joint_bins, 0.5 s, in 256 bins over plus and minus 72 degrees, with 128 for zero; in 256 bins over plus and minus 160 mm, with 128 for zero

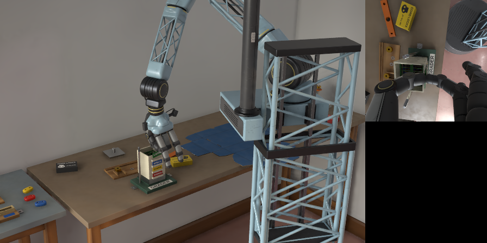R joints -43 47 38 127 -70 37 -69, 218 464 156, 11 -8 -99, -90 -44 -7, 0, tips 0 -12 158, 30 95 176, 0 7 160, -30 95 176. Torso joints 629. Base. Camera -1707 789 1078, 90 -20 -38, -21 -98 0

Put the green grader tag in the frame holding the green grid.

128 130 128 127 126 129 130 0 128 128 128 128 128 128 128 128 128 128 128 128 127 128 128 128
